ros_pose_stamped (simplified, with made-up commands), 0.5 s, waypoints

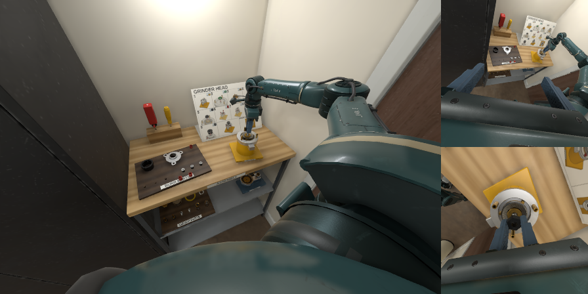R 479 -531 157, 0 0 -100, 78 -63 0, 23. L 295 182 587, 54 -59 -60, -60 -77 21, 110. Base. Head -38 42. Camera 95 -52 573, 58 -46 -67, -62 -78 0
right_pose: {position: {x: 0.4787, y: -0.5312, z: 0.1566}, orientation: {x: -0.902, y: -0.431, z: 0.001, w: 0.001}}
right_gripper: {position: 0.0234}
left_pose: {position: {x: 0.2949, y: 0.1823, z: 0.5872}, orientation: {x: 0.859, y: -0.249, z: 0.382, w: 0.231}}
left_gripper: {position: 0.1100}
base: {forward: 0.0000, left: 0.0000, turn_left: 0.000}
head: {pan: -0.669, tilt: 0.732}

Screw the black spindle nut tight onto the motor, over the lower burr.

right_pose: {position: {x: 0.4787, y: -0.5311, z: 0.1563}, orientation: {x: -0.888, y: -0.460, z: 0.001, w: 0.001}}
right_gripper: {position: 0.0170}
left_pose: {position: {x: 0.2950, y: 0.1823, z: 0.5871}, orientation: {x: 0.860, y: -0.249, z: 0.382, w: 0.231}}
